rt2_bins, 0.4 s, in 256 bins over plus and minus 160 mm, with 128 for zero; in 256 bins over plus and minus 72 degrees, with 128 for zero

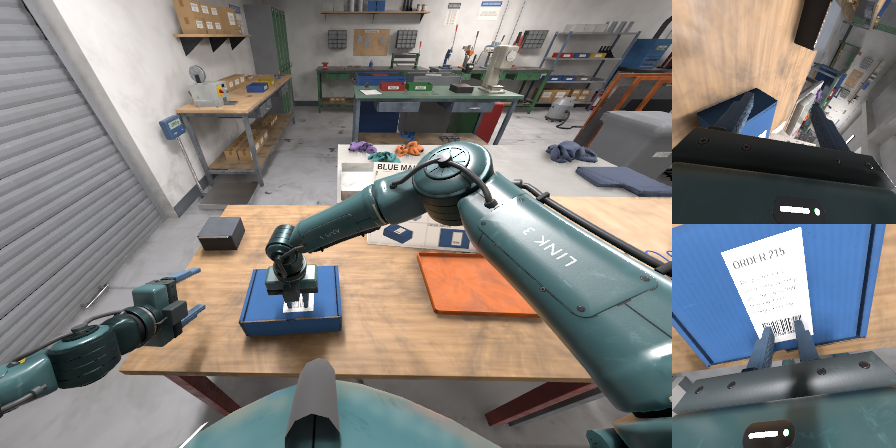R 426 69 90, 1 -1 -100, -1 -100 1, 29. L 434 297 155, 83 -17 -52, 53 0 85, 80. Base. Head -4 40. Camera 114 -6 606, 76 -5 -64, -7 -100 0

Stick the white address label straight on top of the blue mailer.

0 130 127 142 128 128 128 94 128 128 128 128 128 128 69 128 128 128 128 128
